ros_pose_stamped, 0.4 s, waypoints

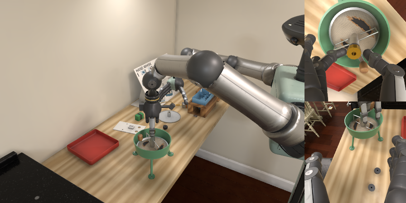R 576 -91 215, -12 87 -48, 99 11 -5, 126, tips 0 -75 145, 23 74 147, 0 74 147, -23 74 147. L 585 141 180, 0 1 -100, -39 92 0, 31, tips 0 24 144, 23 -78 145, 0 -24 146, -23 -78 145. Camera 250 918 771, 35 -81 -47, -92 -39 -1
right_pose: {position: {x: 0.5758, y: -0.0907, z: 0.2149}, orientation: {x: -0.584, y: -0.633, z: -0.324, w: 0.391}}
right_gripper: {position: 0.1261}
right_thumb: {thumb_x: 0.0000, thumb_y: -0.0753, thumb_z: 0.1451}
right_index: {index_x: 0.0230, index_y: 0.0736, index_z: 0.1467}
right_middle: {middle_x: 0.0000, middle_y: 0.0736, middle_z: 0.1467}
right_ring: {ring_x: -0.0230, ring_y: 0.0736, ring_z: 0.1467}
left_pose: {position: {x: 0.5851, y: 0.1414, z: 0.1798}, orientation: {x: -0.198, y: 0.980, z: 0.002, w: 0.002}}
left_gripper: {position: 0.0306}
left_thumb: {thumb_x: 0.0000, thumb_y: 0.0243, thumb_z: 0.1444}
left_index: {index_x: 0.0230, index_y: -0.0778, index_z: 0.1448}
left_middle: {middle_x: 0.0000, middle_y: -0.0240, middle_z: 0.1457}
left_ring: {ring_x: -0.0230, ring_y: -0.0781, ring_z: 0.1448}

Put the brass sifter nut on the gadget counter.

right_pose: {position: {x: 0.5763, y: -0.0902, z: 0.2146}, orientation: {x: -0.584, y: -0.634, z: -0.323, w: 0.391}}
left_pose: {position: {x: 0.5858, y: 0.1410, z: 0.1796}, orientation: {x: 0.258, y: 0.966, z: 0.002, w: 0.001}}
left_gripper: {position: 0.0333}
left_thumb: {thumb_x: 0.0000, thumb_y: 0.0263, thumb_z: 0.1444}
left_index: {index_x: 0.0230, index_y: -0.0996, index_z: 0.1318}
left_middle: {middle_x: 0.0000, middle_y: -0.0251, middle_z: 0.1469}
left_ring: {ring_x: -0.0230, ring_y: -0.1000, ring_z: 0.1315}
